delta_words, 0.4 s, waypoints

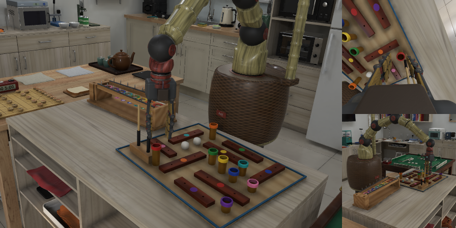R -18 470 984, 0 100 2, -98 1 -21, 49. Base. Camera 607, 2 38 92, 100 -5 0

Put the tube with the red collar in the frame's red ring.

R down 8 away 2 tipnear 1 B500500500
